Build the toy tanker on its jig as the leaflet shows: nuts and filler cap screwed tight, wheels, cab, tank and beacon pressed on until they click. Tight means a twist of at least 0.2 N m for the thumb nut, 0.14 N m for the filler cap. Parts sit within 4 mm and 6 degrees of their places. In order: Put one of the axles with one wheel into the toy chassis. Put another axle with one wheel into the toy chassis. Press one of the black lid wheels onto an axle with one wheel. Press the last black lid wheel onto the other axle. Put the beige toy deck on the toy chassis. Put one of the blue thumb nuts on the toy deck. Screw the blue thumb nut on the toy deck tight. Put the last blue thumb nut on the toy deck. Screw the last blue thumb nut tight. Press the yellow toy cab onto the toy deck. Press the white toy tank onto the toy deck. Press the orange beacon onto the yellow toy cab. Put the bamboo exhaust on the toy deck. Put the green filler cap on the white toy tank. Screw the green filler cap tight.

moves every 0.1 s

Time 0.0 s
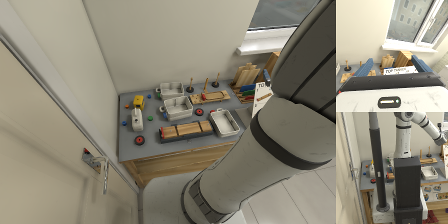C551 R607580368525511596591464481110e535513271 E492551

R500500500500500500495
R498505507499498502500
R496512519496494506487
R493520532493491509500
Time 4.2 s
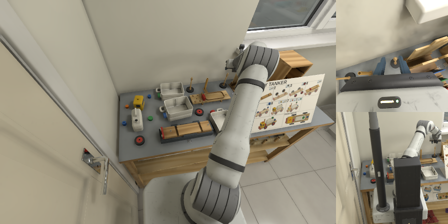C551 R602646464503574567600500495036e567563348 E492551

hold
hold
R503507504500501500495
R507514508500501500489
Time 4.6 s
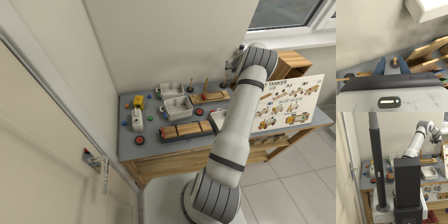C551 R603647465504574567600500495036e567564349 E492551

R507519509
R505518508501500499484
R503516507
R501515506500500500487
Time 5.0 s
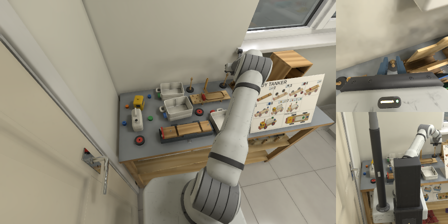C551 R605655469504574567600499494022e569572352 E492551

R501511505
R500508503
hold
R500501500500500500482
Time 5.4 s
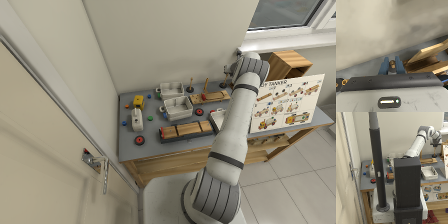C551 R605659470504574567600500494018e569576354 E492551

hold
hold
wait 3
E494500
E475499
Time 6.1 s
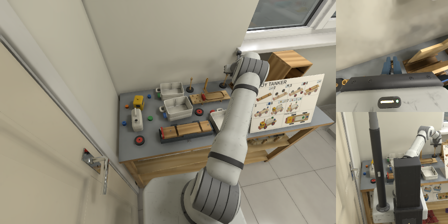C551 R605658470504574567600500495007e569576354 E492551

E447499
E415498
E387498
E364497
